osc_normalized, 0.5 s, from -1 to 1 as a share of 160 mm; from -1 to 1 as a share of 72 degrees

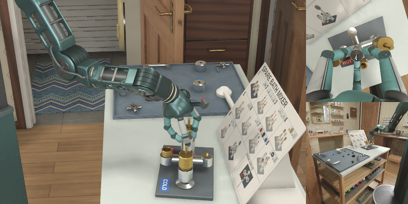R 276 -500 128, 15 -22 -96, -96 21 -19, 28, tips 0 -24 152, 20 11 152, -19 11 151. Base. Camera -717 -1299 956, 64 60 -48, 68 -73 -1

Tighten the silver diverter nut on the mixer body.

[0.006, 0.001, -0.001, 0.028, -0.041, -0.162, 0.81, 0.000, -0.036, 0.016, 0.059, 0.032, 0.034, -0.045, 0.030, 0.025, 0.000, 0.000, 0.000]
